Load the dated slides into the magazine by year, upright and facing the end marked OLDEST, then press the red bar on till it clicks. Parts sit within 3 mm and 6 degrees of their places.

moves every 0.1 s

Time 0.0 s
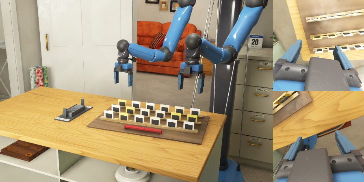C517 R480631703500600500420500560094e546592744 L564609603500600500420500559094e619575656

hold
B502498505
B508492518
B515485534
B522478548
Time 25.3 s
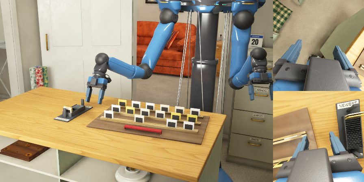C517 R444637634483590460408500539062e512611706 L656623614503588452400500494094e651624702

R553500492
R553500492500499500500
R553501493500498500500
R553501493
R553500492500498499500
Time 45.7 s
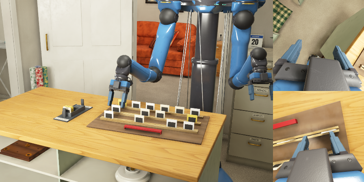C517 R477637620484590460407500538062e526616705 L656623614503588452400500494094e651624702

R551501482500498500500
R551500482500498500500
R552500482
R552499482500498499500
R552500482
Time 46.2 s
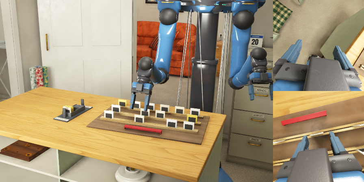C517 R503637611485590460406500535062e536617704 L656623614503588452400500494094e651624702

R551500482500498500500
R551499482
R552499482
R552500482500499500500
R551500482
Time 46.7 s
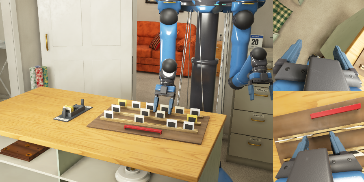C517 R532637602485590459406499533062e546616699 L656623614503588452400500494094e651624702

R551500482500499499500
R551501483500499499500
R548502484
R542502486
R530502490
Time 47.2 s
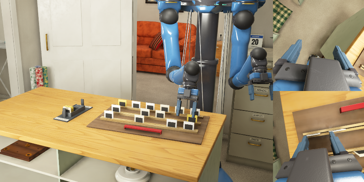C517 R560638592486590459405500532062e555611691 L656623614503588452400500494094e651624702

R518501494
R508500498
hold
hold
hold
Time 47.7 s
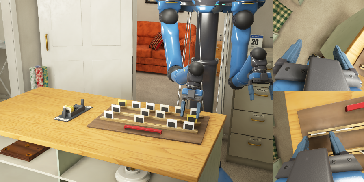C517 R563638591486590459405500532062e557610690 L656623614503588452400500494094e651624702

R500504500
R500509500
R500514500
R500517500
R500515500
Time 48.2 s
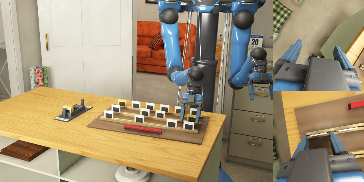C517 R563645591486590459405500532062e557611691 L656623614503588452400500494094e651624702

R500510501
hold
R500501500
hold
hold
R500499500499500500483
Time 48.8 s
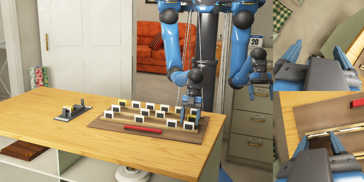C517 R563647591486590459405500532062e557612692 L656623614503588452400500494094e651624702

hold
hold
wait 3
R500500500500500500495
R500499500
R500497500
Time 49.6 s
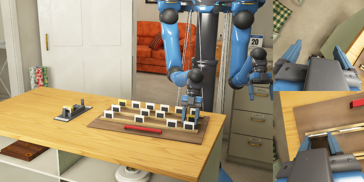C517 R563647591486590459405500532049e557612692 L656623614503588452400500494094e651624702

R500490500
R499483501
R496472502
R491465503
R477473509
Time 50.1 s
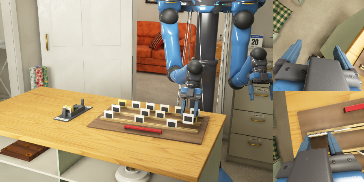C517 R562635592486590458405500532049e556611690 L656623614503588452400500494094e651624702

R461485514
R452494517
R449499518500501499500
R448501519
R449500519500501499500
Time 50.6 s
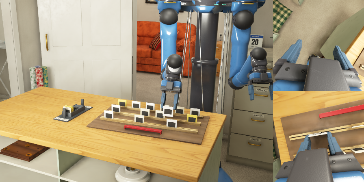C517 R536631600487590458406502533049e547614696 L656623614503588452400500494094e651624702

R449500518500501499500
R449500518500501499500
R449500518500502499500
R448499518499502499500
R448499519499502499500
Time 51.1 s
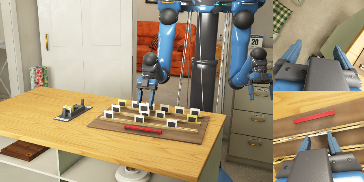C517 R511631609488590458406504535049e536616702 L656623614503588452400500494094e651624702

R449500519500502498500
R449500518500502498500
R449500518499502499500
R449500519499502499500
R449499519499502499500
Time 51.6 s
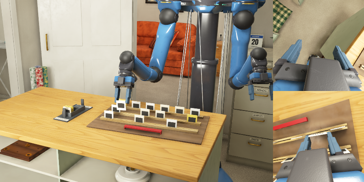C517 R479631620490590457408508538049e525615704 L656623614503588452400500494094e651624702

R449499518500502498500
R448499518
R449500518499501499500
R449500519499502499500
R449499519
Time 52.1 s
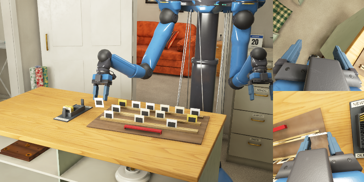C517 R451631630492590456409512540049e511609704 L656623614503588452400500494094e651624702

R449499519500501499500
R449500519
R449500518499501500500
R452500517
R459500515
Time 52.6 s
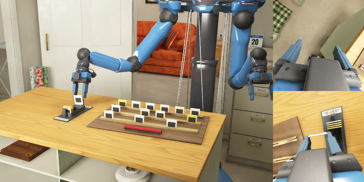C517 R423631640493589456410513541049e494599705 L656623614503588452400500494094e651624702

R472502511
R484504506
R494503502
R499501501
hold
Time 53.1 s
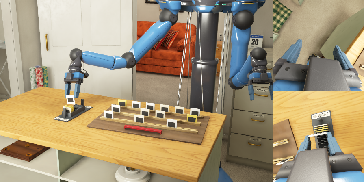C517 R414633643493589456410513541049e488594706 L656623614503588452400500494094e651624702

hold
hold
R499505500
R497511501
R496514502
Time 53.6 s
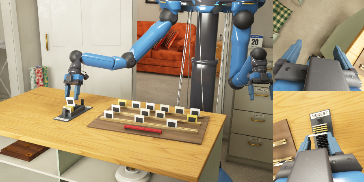C517 R413636643493589456410513541049e488594706 L656623614503588452400500494094e651624702

R496514502
R496514501
R497514501500501501500
R501513500502500506500
R504512499504500510500
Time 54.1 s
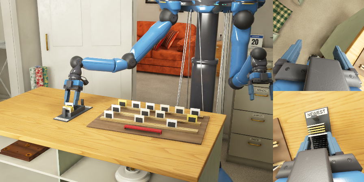C517 R412644644487590458409507541049e489595706 L656623614503588452400500494094e651624702

R503510499504500508500
R501509499502500505500
R501506500
hold
hold
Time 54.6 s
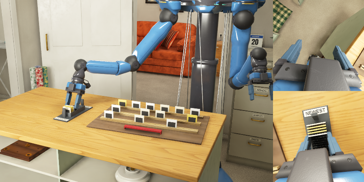C517 R413647643481590460409500542049e493599706 L656623614503588452400500494094e651624702

hold
R500499500500500500513
hold
hold
hold
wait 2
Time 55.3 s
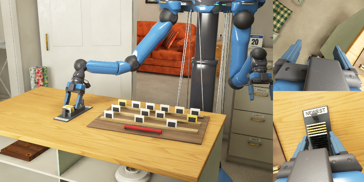C517 R413647643481590460409500542062e493599706 L656623614503588452400500494094e651624702

R500499500
R500494500
R501487500
R504479501
R510474501
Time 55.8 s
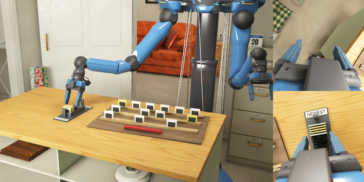C517 R413642644481590460409500542062e494599706 L656623614503588452400500494094e651624702

R524482502
R538493504
R549499505500499499500
R553500505500498499500
R554500505501498500500
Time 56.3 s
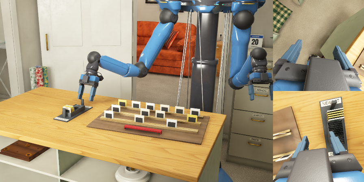C517 R434637646482590460409500541062e508611711 L656623614503588452400500494094e651624702

R554501505501498500500
R555501505500497499500
R555501506
R554500506500498499500
R555500505500497499500
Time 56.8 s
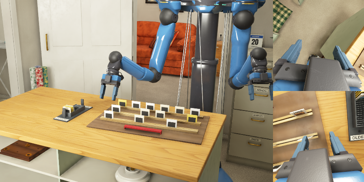C517 R464637649483590460407500538062e528620720 L656623614503588452400500494094e651624702

R555501505500497500500
R554501505500497500500
R554500505500497499500
R554501506
R554501506500498499500
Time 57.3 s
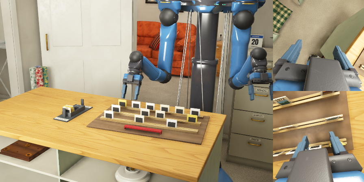C517 R494637653485590459406500533062e544624732 L656623614503588452400500494094e651624702

R553501505
R550503505
R544503504
R531503503
R519502502
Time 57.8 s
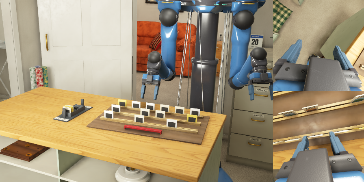C517 R518638656486590459405500532062e551624745 L656623614503588452400500494094e651624702

R509501501
hold
hold
R500504500
R500509500
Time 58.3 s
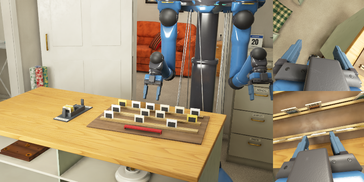C517 R520639656486590459405500532062e551624747 L656623614503588452400500494094e651624702

R500515500
R500518500
R500515500
R500510500
hold
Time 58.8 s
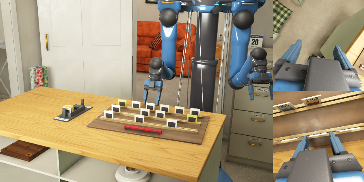C517 R520646656486590459405500532062e553623750 L656623614503588452400500494094e651624702

hold
hold
R500500500500500500483
hold
hold
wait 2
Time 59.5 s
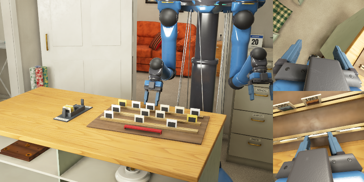C517 R520647656486590459405500532050e553623750 L656623614503588452400500494094e651624702

hold
hold
R500498500500500500495
R500494500
R500488501
R499479500
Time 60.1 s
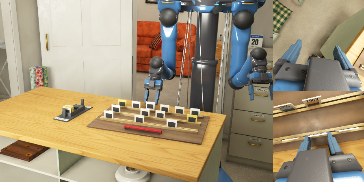C517 R520645656486590459405500532049e552623749 L656623614503588452400500494094e651624702

R496468499
R485467498
R469477497
R456489496
R449496495500501499500
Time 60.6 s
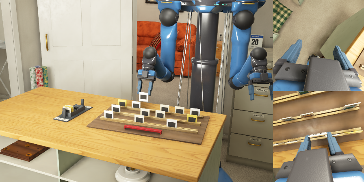C517 R511631655487590458405501532049e547624736 L656623614503588452400500494094e651624702

R447499495499502498500
R446500495499502498500
R447500495499502499500
R447499495499503499500
R447499495499503498500
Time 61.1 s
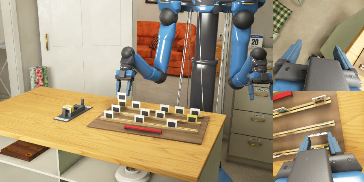C517 R481631652489590458406505535049e533622723 L656623614503588452400500494094e651624702

R447500495499503498500
R447500494499503498500
R447500494499503498500
R447500495499502498500
R448499494499502498500
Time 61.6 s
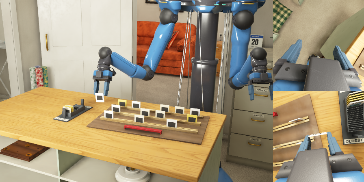C517 R449631648492590456409511539049e513614714 L656623614503588452400500494094e651624702

R447499494499502499500
R447500494499502499500
R450500495
R454500495
R464502496
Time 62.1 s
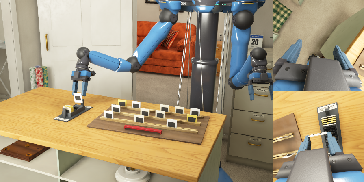C517 R421631645493589456410514541049e493599708 L656623614503588452400500494094e651624702

R478505497
R490505498
R497502499
hold
hold
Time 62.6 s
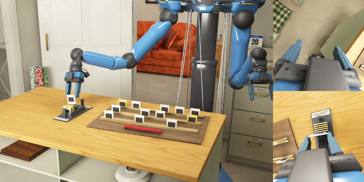C517 R414633645493589456410513541049e489595706 L656623614503588452400500494094e651624702

hold
hold
R500500499
hold
hold
hold
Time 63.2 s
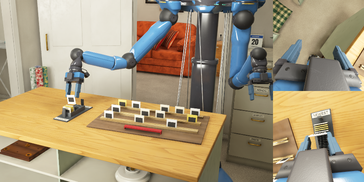C517 R414633644493589456410513541049e489595706 L656623614503588452400500494094e651624702

R499506501
R497512502
R496514502
R496514502
R497515502
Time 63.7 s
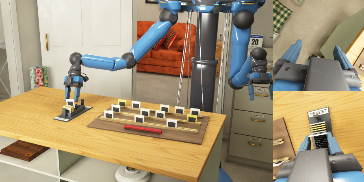C517 R413640645493589456410513541049e488595707 L656623614503588452400500494094e651624702

R498514502501501501500
R500512501503500505500
R503511499504500509500
R503511498504500508500
R502510499502500505500
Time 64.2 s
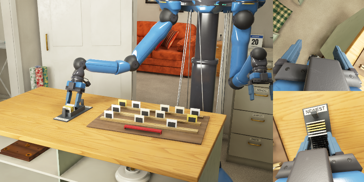C517 R413646645483590461409501542049e493599707 L656623614503588452400500494094e651624702

hold
R500502500
hold
hold
R500500500500500500513
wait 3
